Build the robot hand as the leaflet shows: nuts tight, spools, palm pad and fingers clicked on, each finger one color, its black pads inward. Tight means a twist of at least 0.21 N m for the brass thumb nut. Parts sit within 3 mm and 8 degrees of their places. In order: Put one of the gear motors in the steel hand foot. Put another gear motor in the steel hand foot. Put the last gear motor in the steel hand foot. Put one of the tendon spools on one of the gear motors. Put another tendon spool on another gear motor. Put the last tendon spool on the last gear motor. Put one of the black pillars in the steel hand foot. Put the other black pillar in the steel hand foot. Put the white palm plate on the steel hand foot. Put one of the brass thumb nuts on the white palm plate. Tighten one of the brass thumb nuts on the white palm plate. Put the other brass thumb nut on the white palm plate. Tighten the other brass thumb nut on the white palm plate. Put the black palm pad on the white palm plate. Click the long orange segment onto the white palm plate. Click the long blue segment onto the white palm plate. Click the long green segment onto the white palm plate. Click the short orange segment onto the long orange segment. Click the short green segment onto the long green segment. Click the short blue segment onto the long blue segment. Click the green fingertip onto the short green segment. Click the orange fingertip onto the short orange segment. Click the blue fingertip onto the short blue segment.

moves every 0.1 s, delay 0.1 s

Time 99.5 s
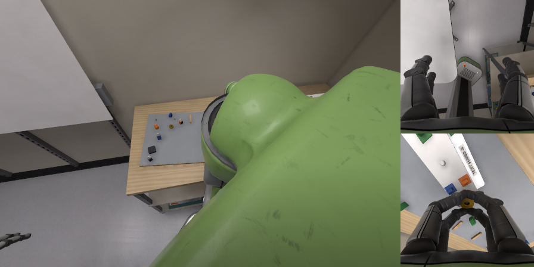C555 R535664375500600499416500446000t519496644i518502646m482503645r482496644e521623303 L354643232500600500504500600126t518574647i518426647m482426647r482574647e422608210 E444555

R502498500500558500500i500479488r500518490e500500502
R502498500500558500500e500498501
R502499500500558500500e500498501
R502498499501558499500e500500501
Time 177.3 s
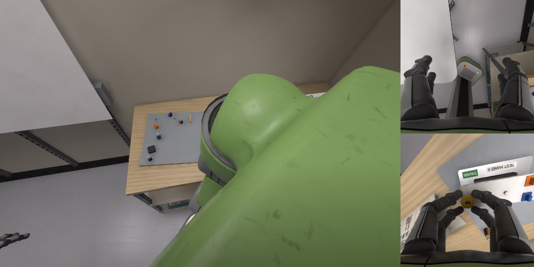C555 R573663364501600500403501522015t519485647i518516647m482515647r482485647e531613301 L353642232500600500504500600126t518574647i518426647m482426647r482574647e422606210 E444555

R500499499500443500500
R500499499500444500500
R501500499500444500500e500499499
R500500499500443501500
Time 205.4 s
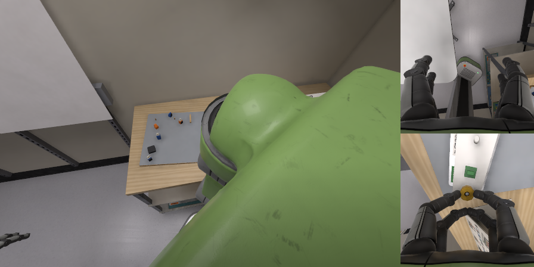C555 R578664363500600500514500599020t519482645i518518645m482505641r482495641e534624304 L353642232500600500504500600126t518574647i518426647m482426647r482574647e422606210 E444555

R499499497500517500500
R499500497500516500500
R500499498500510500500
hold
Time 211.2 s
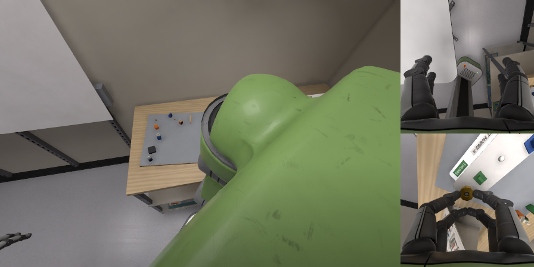C555 R577665366499600500453500588020t518482646i518517646m482505641r482495641e534619305 L353644232500600500504500600126t518574647i518426647m482426647r482574647e422607210 E444555

R501500498500511500500
R501500498500507500500
hold
hold
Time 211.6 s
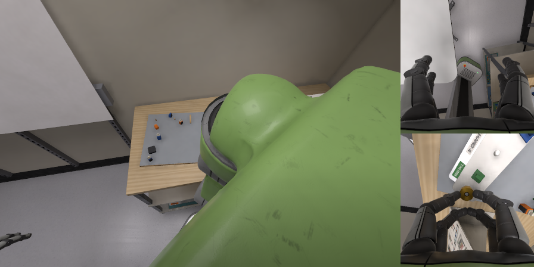C555 R577665366499600500463500593020t517482646i518517646m482505641r482495641e534619305 L353644232500600500504500600126t518574647i518426647m482426647r482574647e422607210 E444555

R501500498500507500500
R501500497500514500500
R501500497500517500500
R501500497500516500500
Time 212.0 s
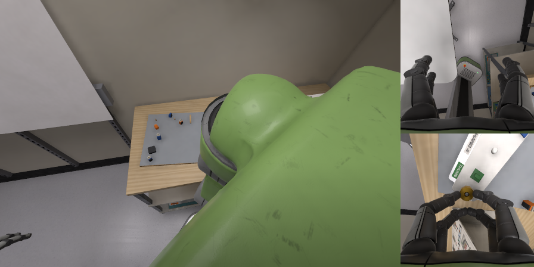C555 R577665365499600500475500597020t517481646i518517646m482505641r482495641e534620305 L353644232500600500504500600126t518574647i518426647m482426647r482574647e422607210 E444555

R501500498500510500500
hold
hold
R501500498501505500500
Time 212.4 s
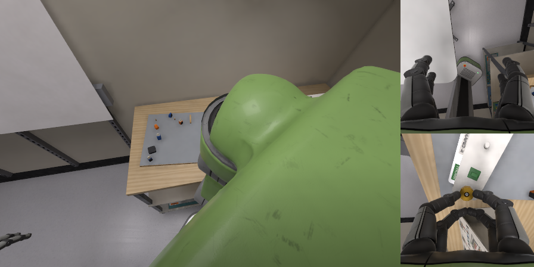C555 R577665365499600500486500599020t517481646i518517646m482505641r482495641e534620305 L353644232500600500504500600126t518574647i518426647m482426647r482574647e422607210 E444555

R501500498501509500500
R501500497500511500500
R501500497500511500500
R501500498500508500500t502533482i499455471r500529480
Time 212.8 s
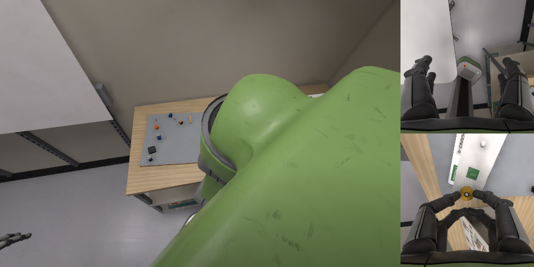C555 R577665364499600500496500600020t517482646i518518646m482505641r482495641e534621304 L353644232500600500504500600126t518574647i518426647m482426647r482574647e422607210 E444555

Ri499455471
Ri499455471
Ri498455471
Rt501525488i499464481m500477486r500523486
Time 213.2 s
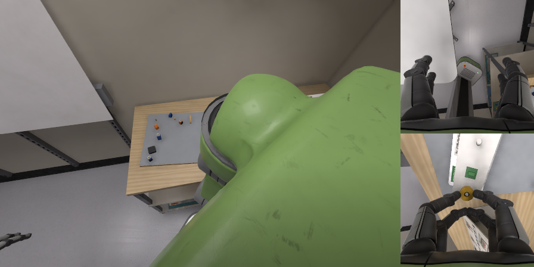C555 R578665364499600500502500600021t517481646i518518646m482505641r482495642e534621304 L353644232500600500504500600126t518574647i518426647m482426647r482574647e423607210 E444555

Rt500509497i499486495m500492496r500508496
Rt500499500i500500501m500500501r500500501
Rt500499500i500501500m500501500r500499500
Rt500499500i500501500m500501500r500499500
Rt500498500i500501499m500501499r500499499
R500500499t501494500i500505500m500508501r500492501
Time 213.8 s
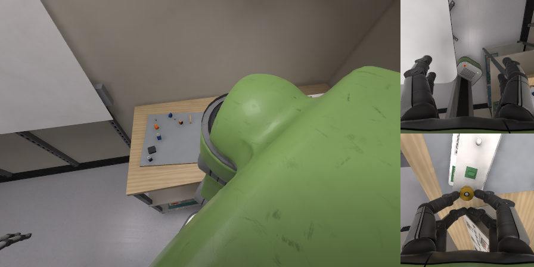C555 R578665364499600500503500600026t517478646i518521647m482507642r482492642e534622304 L353644232500600500504500600126t518574647i518426647m482426647r482574647e422607210 E444555

Rt501487500i500512499m500519503r500481503
Rt501484500i500516500m500525504r500475504
Rt501483500i500517500m500526503r500474503
Rt501491500
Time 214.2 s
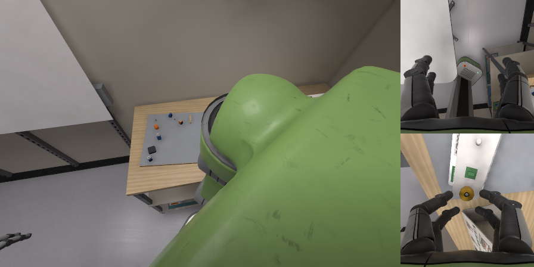C555 R577665364499600500503500600053t518464646i518533646m482528646r482472646e534622304 L353644232500600500504500600126t518574647i518426647m482426647r482574647e422607210 E444555

Rm500510500r500490500
hold
hold
Rm500501500r500499500
hold
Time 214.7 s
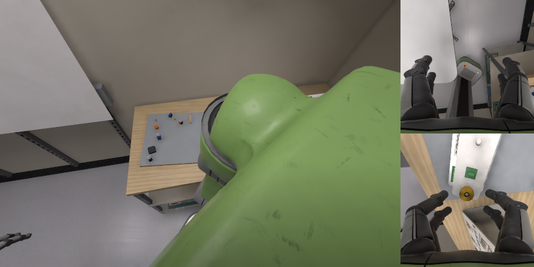C555 R577665364499600500503500600068t519457646i518542647m482541646r482459646e534622304 L353644232500600500504500600126t518574647i518426647m482426647r482574647e422607210 E444555

hold
R501498499
R501496499
R500491499
R499487500500499499500
R494489504500496499500
